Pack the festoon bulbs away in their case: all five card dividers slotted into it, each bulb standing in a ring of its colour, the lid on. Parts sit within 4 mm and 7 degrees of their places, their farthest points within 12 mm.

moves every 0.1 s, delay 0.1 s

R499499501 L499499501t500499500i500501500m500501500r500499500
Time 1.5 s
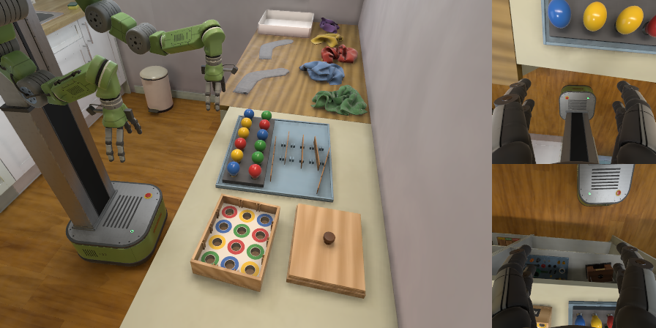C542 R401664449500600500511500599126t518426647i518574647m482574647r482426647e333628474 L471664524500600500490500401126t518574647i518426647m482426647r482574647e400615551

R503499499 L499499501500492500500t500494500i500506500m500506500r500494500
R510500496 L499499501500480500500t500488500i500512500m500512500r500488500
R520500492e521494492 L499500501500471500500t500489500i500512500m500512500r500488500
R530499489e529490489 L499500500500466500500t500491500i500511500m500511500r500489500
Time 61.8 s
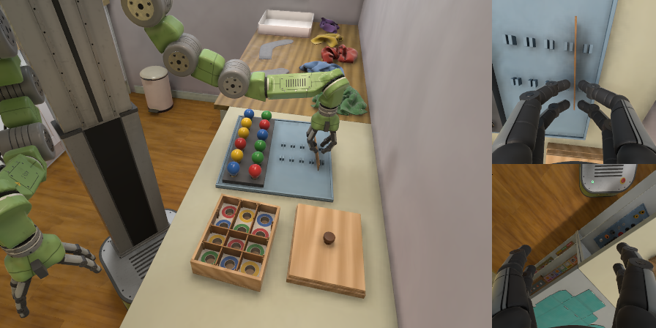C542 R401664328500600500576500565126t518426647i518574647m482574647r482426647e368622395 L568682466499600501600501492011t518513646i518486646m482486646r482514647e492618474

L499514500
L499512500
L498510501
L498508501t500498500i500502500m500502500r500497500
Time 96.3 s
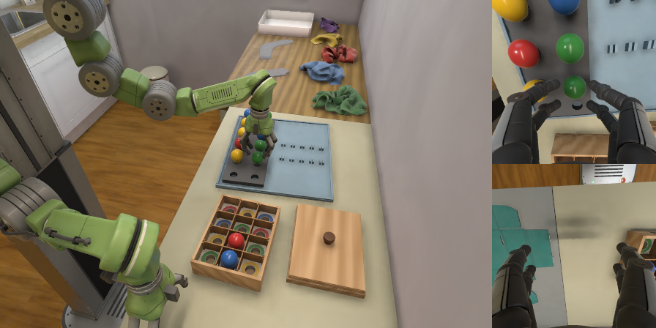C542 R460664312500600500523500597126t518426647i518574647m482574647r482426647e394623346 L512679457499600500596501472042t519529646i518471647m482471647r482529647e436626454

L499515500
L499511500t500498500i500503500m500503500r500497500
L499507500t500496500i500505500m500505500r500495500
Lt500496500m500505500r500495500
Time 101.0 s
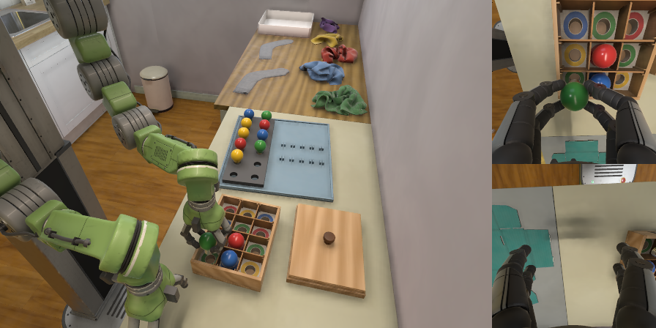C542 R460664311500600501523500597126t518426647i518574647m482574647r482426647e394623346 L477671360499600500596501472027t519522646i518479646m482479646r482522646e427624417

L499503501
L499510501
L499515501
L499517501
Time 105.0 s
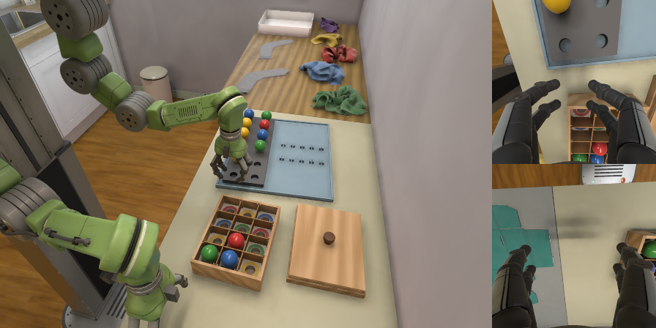C542 R460664312500600501523499597126t518426647i518574647m482574647r482426647e394623346 L491674427499600499596501471042t519529646i518471647m482471647r482529647e419631447

L505501553
L503501549
L502500543
L501500534
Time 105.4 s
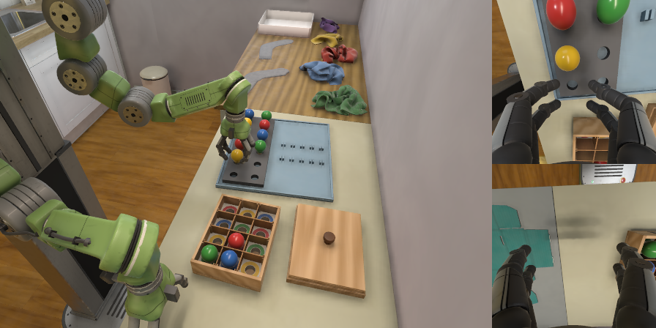C542 R460664312500600501523500597126t518426647i518574647m482574647r482426647e394623346 L493675449499600499596501472042t519529646i518471647m482471647r482529647e418630452

L500500524
L499500514
hold
L499499501
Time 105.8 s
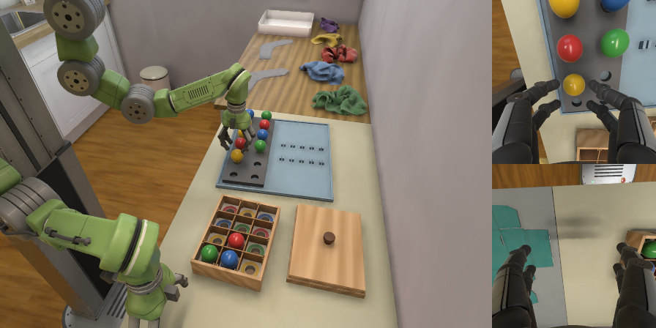C542 R460664312500600500523500597126t518426647i518574647m482574647r482426647e394623346 L493675461499600499596501471042t519529646i518471647m482471647r482529647e419630455

hold
hold
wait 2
L499500499
hold
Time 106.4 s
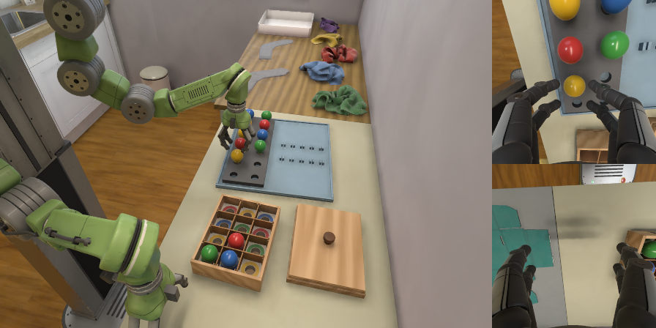C542 R460664312500600500523500597126t518426647i518574647m482574647r482426647e394623346 L493675461499600500596501472042t519529646i518471647m482471647r482529647e419629455

hold
hold
L499505500
L499512500
L499516500
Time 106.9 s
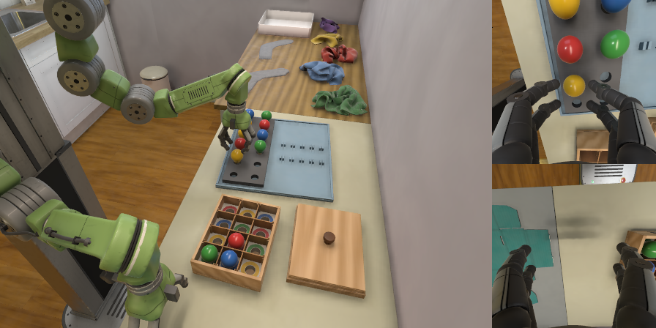C542 R460664312500600500523500597126t518426647i518574647m482574647r482426647e394623346 L493676460499600500596501472042t519529646i518471647m482471647r482529647e419630455

L499518501
L499516500
L499512500t499498501i500503500m500503500r500497500
L499506500t499496501i500505500m500505500r500495500
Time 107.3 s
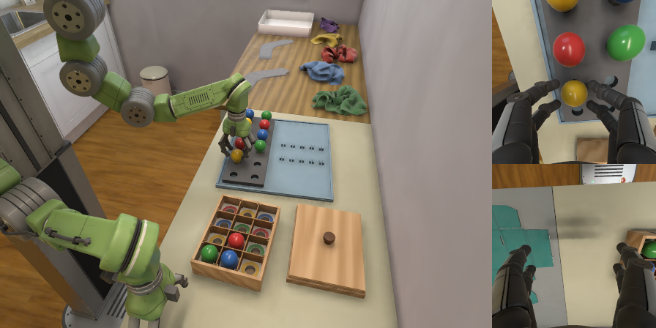C542 R460664312500600500523500597126t518426647i518574647m482574647r482426647e394623346 L493683460499600500596501472042t519529646i518471647m482471647r482529647e418633455

L499502500t500495500i500505500m500505500r500495500
Lt500494500i500505500m500505500r500495500
Lt500497499i500503499m500504499r500497499
Lt500494499i500508498m500509498r500492498
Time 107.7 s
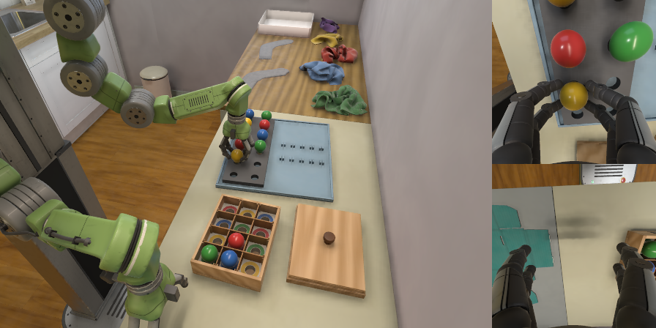C542 R460664312500600500523500597126t518426647i518574647m482574647r482426647e394623346 L493685460499600500596501472032t518524647i518476647m482476647r482524647e417633455

Lt500492497i500511496m500512496r500488496
hold
L499496501
L499491500m500511497r500489497
L499485500i500510498
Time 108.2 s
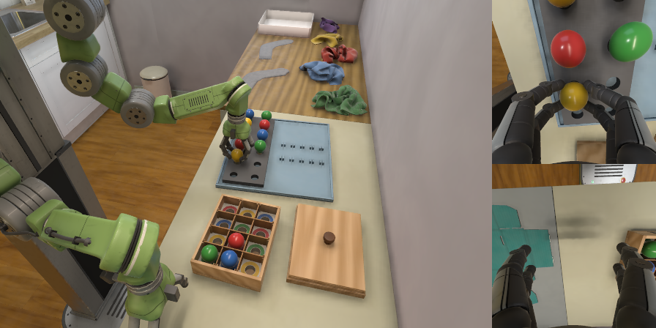C542 R460664312500600500523500597126t518426647i518574647m482574647r482426647e394623346 L493685460499600500596501472027t519521646i518478646m482478646r482522646e417633455

L499480500t500493498
L500472497i500510497m500512496
L500465490r500488496
L501468475
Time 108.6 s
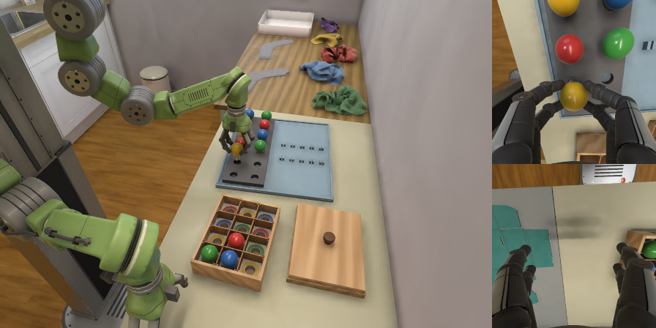C542 R460664312500600500523500597126t518426647i518574647m482574647r482426647e394623346 L493676460500600500596500472027t519521646i518478646m482478646r482522646e419630454

L503476459
L504487449
L505495445
L504500444
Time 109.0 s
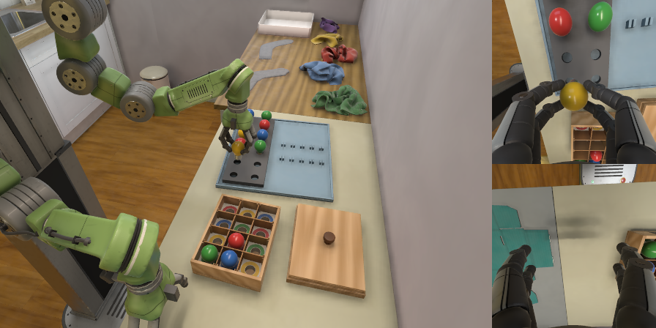C542 R460664312500600500523500597126t518426647i518574647m482574647r482426647e394623346 L495665444499600500596501472027t519521646i518479646m482478646r482522646e422625450

L504500444
L504500444
L504499444
L504499445
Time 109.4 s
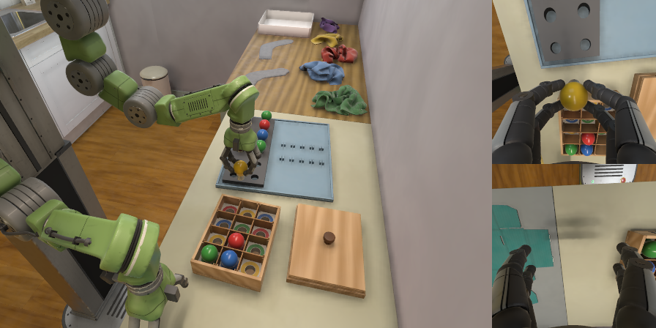C542 R460664311500600500523500597126t518426647i518574647m482574647r482426647e394623346 L498666419499600501596501472027t519521646i518479646m482478646r482522646e428625442

L504499445
L504499445
L504500445
L504500445
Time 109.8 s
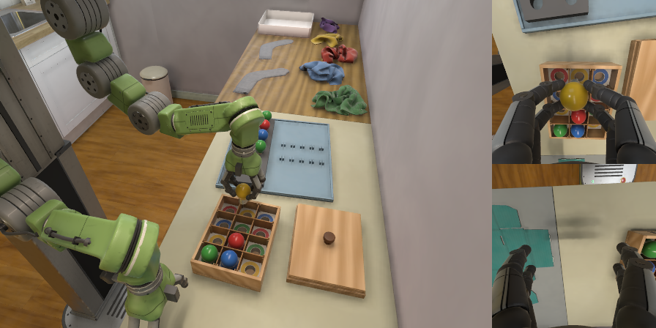C542 R460664311500600500523500597126t518426647i518574647m482574647r482426647e394623346 L500666395499600501596502472027t519521646i518479646m482478646r482522646e435623431

L505499445
L505499445
L505500446
L504504452
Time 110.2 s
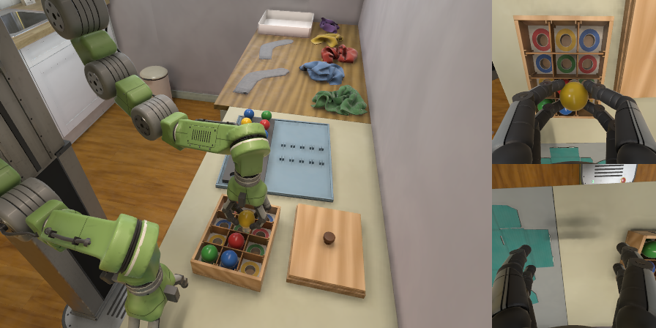C542 R460664311500600500523500597126t518426647i518574647m482574647r482426647e394623346 L502666371498600501596502471027t519521646i518479646m482478646r482522646e443616416

L503508460
L502512475
L501513489
L501509498
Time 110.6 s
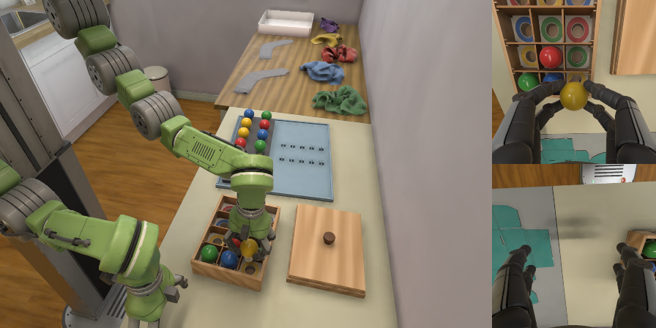C542 R460664311500600501523500597126t518426647i518574647m482574647r482426647e394623346 L504669353499600501596502471027t519521646i518479646m482478646r482522646e447606405

hold
hold
hold
hold
